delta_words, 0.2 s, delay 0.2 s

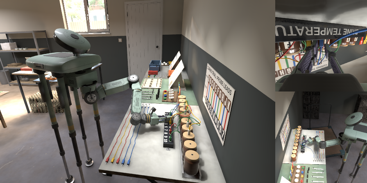R 201 617 994, 96 15 25, -25 2 97, 20. Base. Camera 1501, -1 38 93, 100 3 0

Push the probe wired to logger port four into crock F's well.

R left 38 up 6 near 9
